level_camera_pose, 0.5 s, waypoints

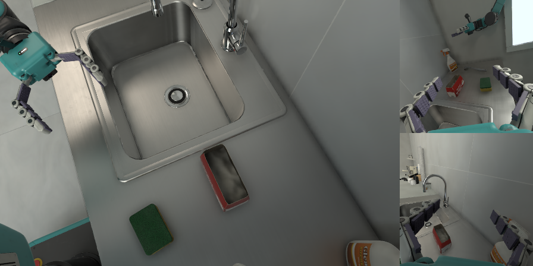R 93 307 -44, 31 7 95, 95 6 -31, 116. L -234 424 218, 70 7 -71, -72 8 -69, 116. Camera 665, -3 93 36, 100 3 0
R523577239531507595595506469116 L442606304570507429428508431116

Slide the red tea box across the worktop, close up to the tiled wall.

L447608303574512433432505426085
